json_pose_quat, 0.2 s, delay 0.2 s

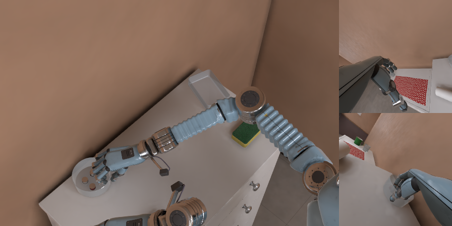R 676 -339 36, 19 4 -98, 97 18 19, 11, tips 17 76 127, 25 102 127, 6 103 127, -11 102 123, -28 105 106. L 620 -4 348, 0 0 -100, -100 0 0, 108, tips 16 -23 126, 25 -155 127, 6 -155 127, -11 -156 122, -28 -156 103. Camera 526 441 1526, -3 -57 -82, -100 3 2
{"right": {"position": [0.676, -0.339, 0.036], "rotation": [0.060, 0.636, 0.765, 0.074], "gripper": 0.011, "thumb": [0.017, 0.076, 0.127], "index": [0.025, 0.102, 0.127], "middle": [0.006, 0.103, 0.127], "ring": [-0.011, 0.102, 0.123], "little": [-0.028, 0.105, 0.106]}, "left": {"position": [0.620, -0.004, 0.348], "rotation": [0.001, 0.708, -0.706, -0.001], "gripper": 0.108, "thumb": [0.016, -0.023, 0.126], "index": [0.025, -0.155, 0.127], "middle": [0.006, -0.155, 0.127], "ring": [-0.011, -0.156, 0.122], "little": [-0.028, -0.156, 0.103]}}

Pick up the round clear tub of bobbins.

{"right": {"position": [0.676, -0.340, 0.036], "gripper": 0.000, "thumb": [0.016, 0.078, 0.127], "index": [0.025, 0.097, 0.128], "middle": [0.006, 0.095, 0.127], "ring": [-0.011, 0.095, 0.123], "little": [-0.028, 0.097, 0.106]}}
